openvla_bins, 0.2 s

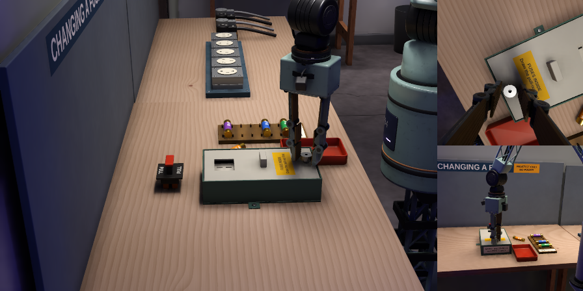R 214 15 1508, 2 90 43, -86 -21 47, 40. Camera 756, -2 -90 -43

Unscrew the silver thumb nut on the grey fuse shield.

128 128 128 128 129 128 58
